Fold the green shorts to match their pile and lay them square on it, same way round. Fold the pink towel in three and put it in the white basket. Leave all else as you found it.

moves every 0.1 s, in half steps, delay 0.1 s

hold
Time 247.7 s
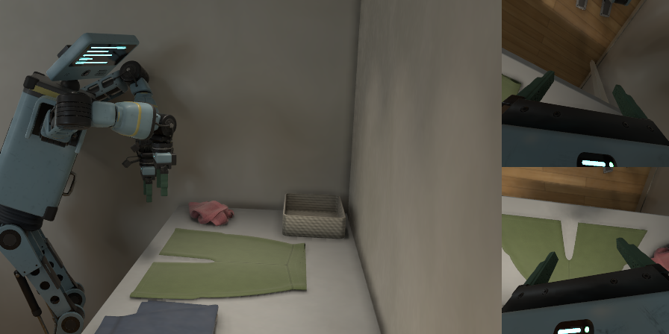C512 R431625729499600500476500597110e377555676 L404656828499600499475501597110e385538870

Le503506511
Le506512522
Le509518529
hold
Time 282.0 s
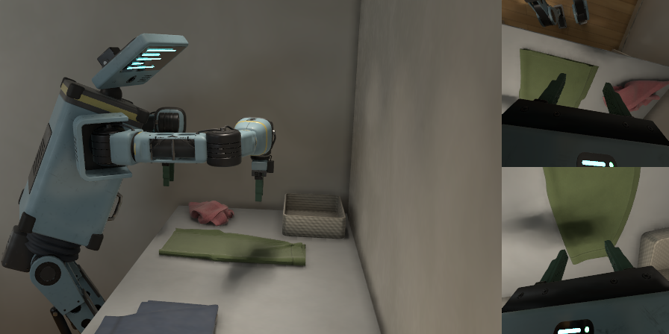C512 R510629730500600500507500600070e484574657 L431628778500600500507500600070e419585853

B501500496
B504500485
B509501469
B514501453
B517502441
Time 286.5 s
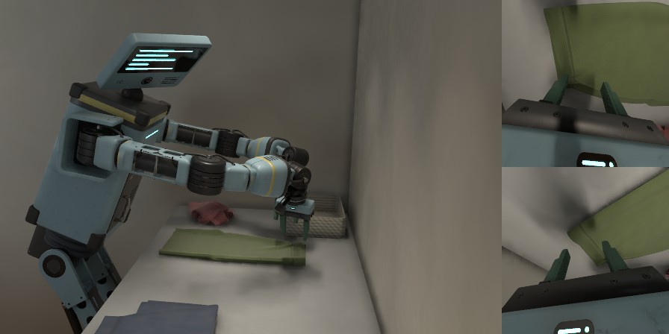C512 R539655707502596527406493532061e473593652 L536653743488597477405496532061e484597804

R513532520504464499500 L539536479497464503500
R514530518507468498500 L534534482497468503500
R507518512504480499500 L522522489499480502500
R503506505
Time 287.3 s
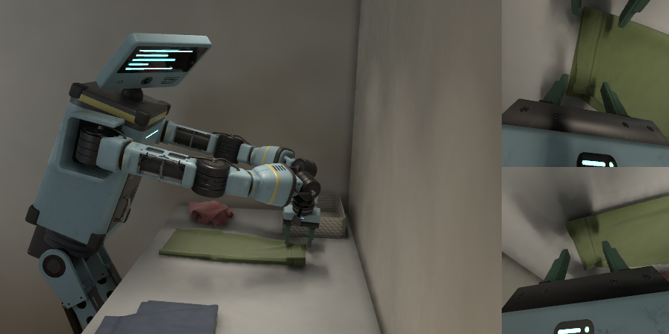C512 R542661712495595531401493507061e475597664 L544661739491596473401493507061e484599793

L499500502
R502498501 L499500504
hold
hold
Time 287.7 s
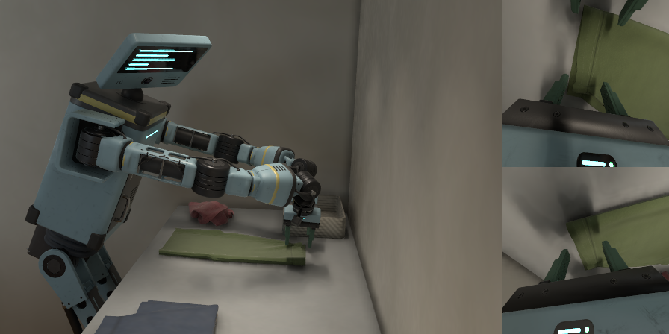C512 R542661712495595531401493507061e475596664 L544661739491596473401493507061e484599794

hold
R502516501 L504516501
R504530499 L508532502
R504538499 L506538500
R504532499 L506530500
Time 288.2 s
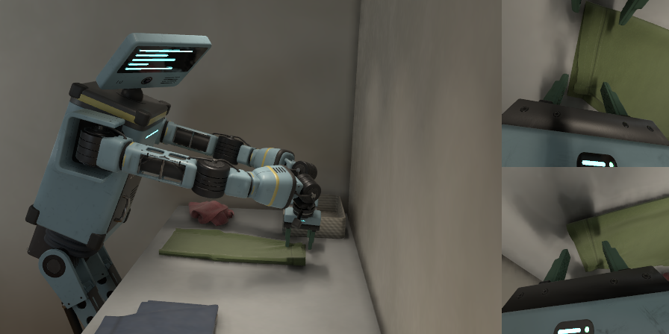C512 R543665711495595531401493507061e474599668 L544666740491596473401492507061e483600790

R502528501 L504526501
R501526502 L504524501
R502524501 L502522501
R502520501 L500518500
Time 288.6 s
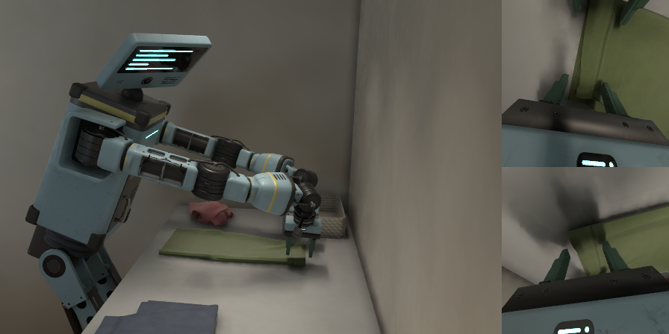C512 R543671712495595531401493507061e474601673 L545671740491596473401492507061e482602785

R501516498 L500516500
R500514500 L501514498
R500512500 L502512501
R500512500 L502508501
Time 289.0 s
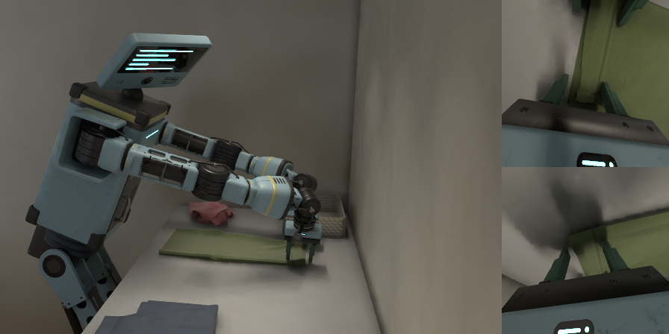C512 R543675711495595531401493507061e473602677 L545675740491596473401492507061e481602782

L500504500
hold
hold
hold
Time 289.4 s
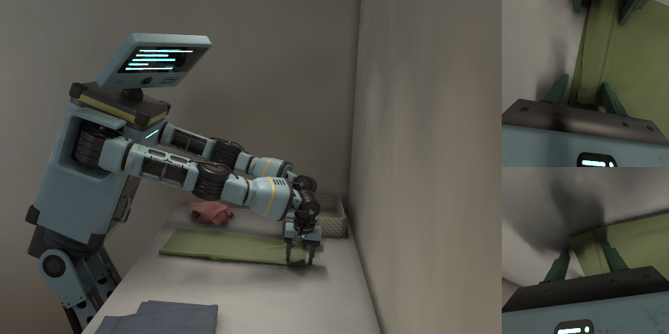C512 R543675711495595531401493507061e473602678 L545675740491596473401492507061e481602781

R499502502500500500497 L500502500500500500497
R498504501500500500494 L498504499500500500494
L498506499
R498504499 L498506501
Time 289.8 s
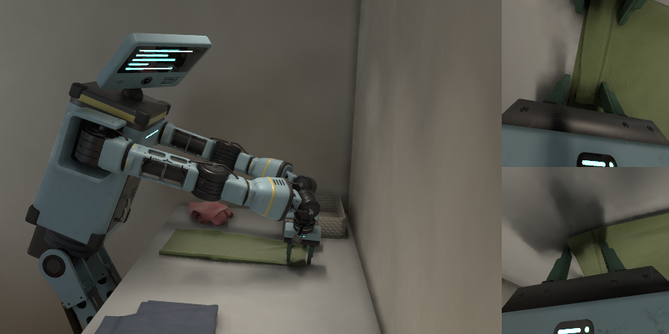C512 R543675712495595531401493507055e473602677 L545676740491596473401493507055e481603781

R498504499
hold
hold
R498504499500500500495 L498504499500500500492
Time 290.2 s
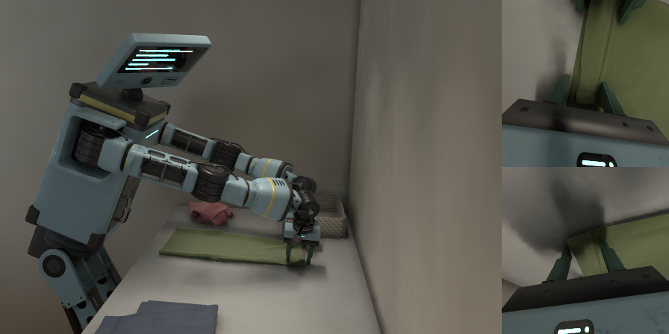C512 R543675712495595531401493507055e473603676 L545676740491596473401492507055e481603783

R496504499500500500489 L496504499500500500490
R496504499 L496504501
R498506499500500500492 L498506501499500502490
R498506499499500502500 L496506501499500502490
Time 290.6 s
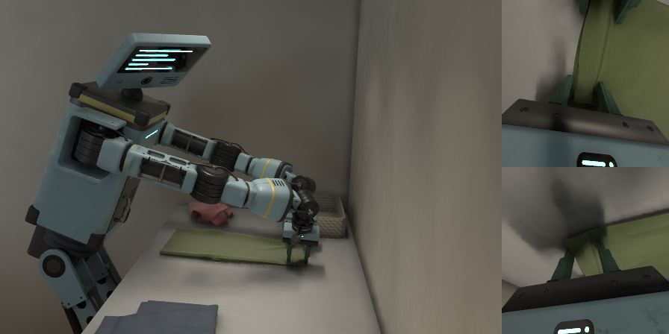C512 R542675712495595532401492507036e473603673 L544676740490596473401492507035e481604784

R498506499499500502495 L496506499500500500496
R496506499 L498506501
R498506499500500500494 L498506501501500502493
R496506499 L496506501
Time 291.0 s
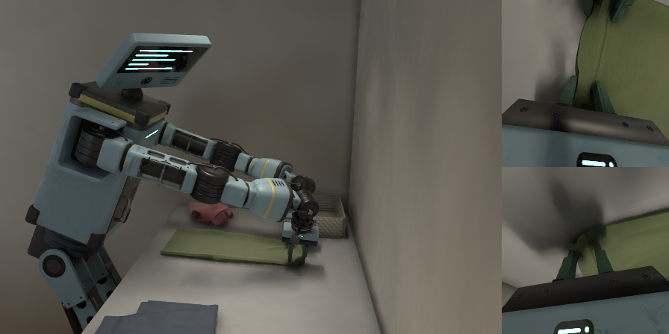C512 R541675712494595532401491507026e473603673 L543676740489596473401491507025e481604786

R499506498499500502493 L496508501499500502495
R496506499 L496508501
R496508499499500502494 L496508501501500502493
R497508497 L496508501
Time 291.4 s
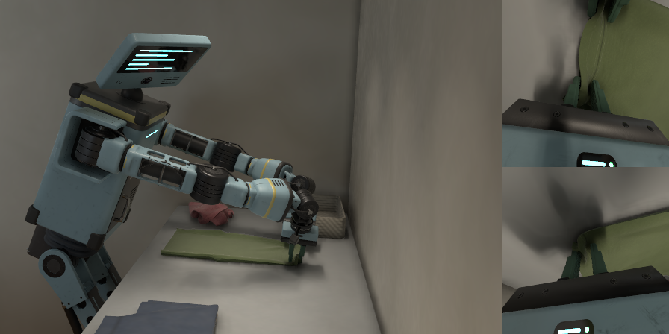C512 R540675712493594532401490507016e473604672 L542676740488596473401490507016e481604786

R497508497499500502493 L496508501501500502494
R494508498 L495510503
R494508498498500501495 L493510502499500502494
L493510502
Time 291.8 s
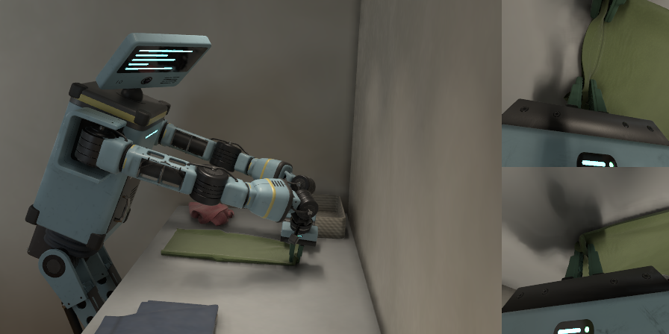C512 R539675712492594532401489507008e473604671 L541675740487595473401489508010e481604787

R495510497499500502500 L495510503501500502495
R495510497 L495510503501500502495
R495510495 L495512503501500502495
R497510495498500501500 L495512505
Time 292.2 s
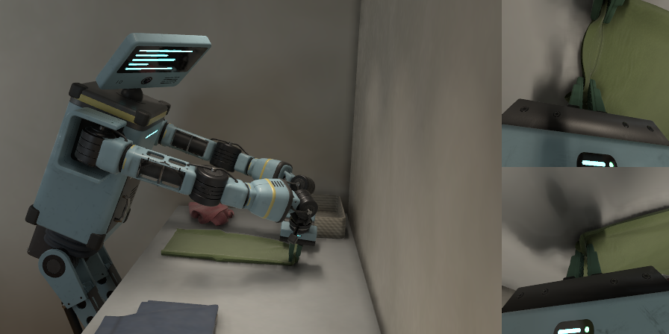C512 R539675712491594532401489507008e473604670 L541676740487595473401488508009e481605788

hold
hold
hold
R497510495
hold
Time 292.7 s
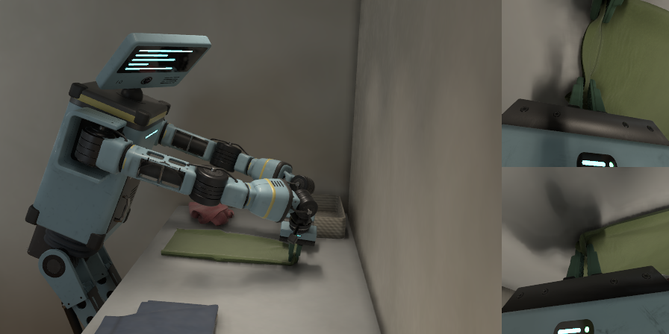C512 R538675712491594532401488507008e473604670 L540676740486595472401488508009e481605788

hold
hold
R497498495498500499500e502492486 L497498503502498499500
R495484495499500498500e501486465 L495484505
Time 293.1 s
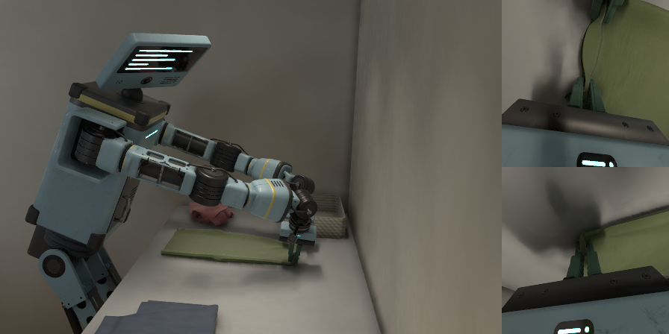C512 R538675712491594532401488507008e473603668 L540675740487595472401488508009e481605790

R493474496499500496500e500486454 L493474504501500496500
R492470498499500496500e499486456 L491468504
R492466498499500496500 L489466501499500496500
R490468499499500496500 L487468501499500496500
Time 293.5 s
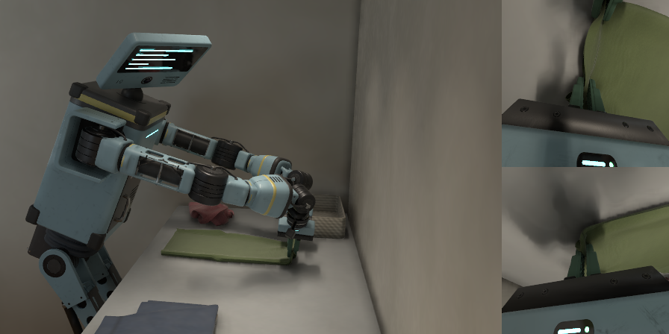C512 R537669712494595532401491507006e473600659 L539669740489596473401491507009e482604799

R488468499499500496500 L487468503500500494500
R485468500500500494500 L485468502500500494500
R484468500500500494500 L483468502500500494500
R479468501498500493500 L479468503500500494500
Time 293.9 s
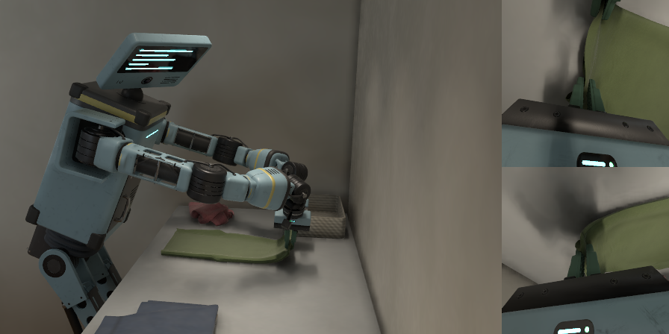C512 R534662712498595531400496507006e472597651 L536662741494596473400496507009e482602807

R477470502498500493500 L476470504500500494500
R475468501500500494500 L474470503500500494500
R473468501500500494500 L472470503
R470468502500500494500 L468468502501500496500
